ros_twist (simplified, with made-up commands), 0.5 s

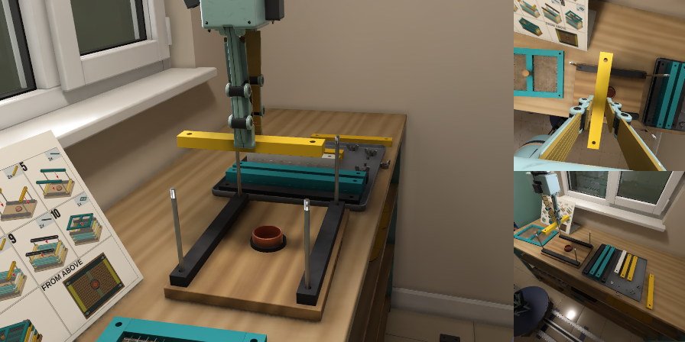R 587 7 263, 2 -2 -100, 52 -86 2, 29. Base. Camera -1 492 492, 71 -60 -37, -66 -75 -5

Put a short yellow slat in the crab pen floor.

twist: {linear: {x: -0.102, y: 0.134, z: -0.025}, angular: {x: -0.01, y: 0.00, z: 0.01}}
gripper: {position: 0.012}
cmd_vel: {linear: {x: 0.000, y: 0.000}, angular: {z: 0.000}}
